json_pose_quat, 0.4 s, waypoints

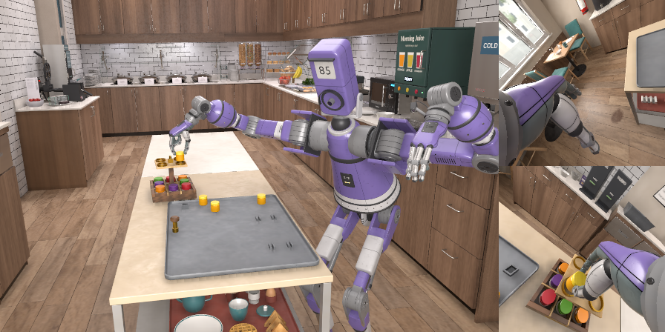R 366 -633 202, 0 0 -100, 83 -56 0, 17, tips 16 25 124, 16 69 125, 6 45 63, -11 43 56. L 389 392 300, 0 0 -100, -100 0 0, 96, tips 15 12 123, 21 -106 124, 4 -106 125, -13 -107 122. Base. Camera 1536 770 632, -73 -63 -27, -65 76 -2
{"right": {"position": [0.366, -0.633, 0.202], "rotation": [0.002, 0.884, 0.468, 0.000], "gripper": 0.017, "thumb": [0.016, 0.025, 0.124], "index": [0.016, 0.069, 0.125], "middle": [0.006, 0.045, 0.063], "ring": [-0.011, 0.043, 0.056]}, "left": {"position": [0.389, 0.392, 0.300], "rotation": [0.000, 0.707, -0.707, 0.000], "gripper": 0.096, "thumb": [0.015, 0.012, 0.123], "index": [0.021, -0.106, 0.124], "middle": [0.004, -0.106, 0.125], "ring": [-0.013, -0.107, 0.122]}, "base": [0.000, 0.000, 0.000]}

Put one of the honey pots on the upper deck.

{"right": {"position": [0.365, -0.633, 0.190], "rotation": [0.003, 0.884, 0.468, 0.008], "gripper": 0.002, "thumb": [0.017, 0.044, 0.119], "index": [0.018, 0.050, 0.120], "middle": [0.007, 0.044, 0.063]}, "left": {"position": [0.388, 0.391, 0.300]}}
